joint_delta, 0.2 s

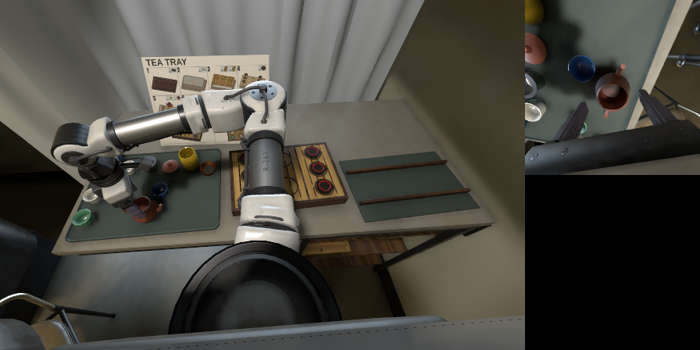R joints 10 94 -91 116 -87 87 -13, 540 326 89, 0 0 -100, -88 -48 -1, 86. Torso joints 623. Base. Camera 242 -5 604, 58 -4 -82, -6 -100 0

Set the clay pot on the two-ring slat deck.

R497489482500483488503500 B500500500
